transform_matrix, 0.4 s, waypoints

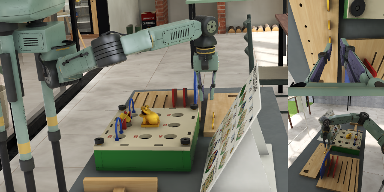R 762 -3 106, -1 0 -100, -100 -1 1, 21. Base. Camera 876 -1640 611, -20 94 -29, 98 18 -7
matrix: 0.014 -1.000 -0.010 0.762 -1.000 -0.014 0.003 -0.003 -0.003 0.010 -1.000 0.106; gripper: 0.021
base: 0.000 0.000 0.000

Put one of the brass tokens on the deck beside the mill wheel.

matrix: 0.017 -1.000 0.000 0.782 -1.000 -0.017 0.004 0.007 -0.004 0.000 -1.000 0.066
